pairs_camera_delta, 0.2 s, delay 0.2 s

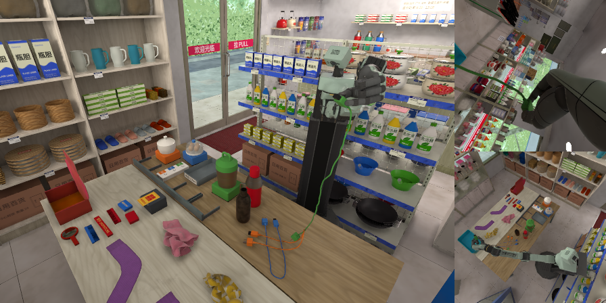R 344 -150 720, -92 35 -20, 34 39 -86, 10, tips 20 36 148, 21 77 150, 8 54 75, -14 52 68. Base. Camera 1043, -1 -87 -49

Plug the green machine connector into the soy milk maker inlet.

position x=+9 y=+1 z=-2 rotation rx=+0.0 ry=-0.1 rz=-0.1 grip=-10 thumb thumb_x=+3 thumb_y=+25 thumb_z=-8 index index_x=+4 index_y=-24 index_z=-9 middle middle_x=+0 middle_y=+0 middle_z=+0 ring ring_x=+0 ring_y=+0 ring_z=+0
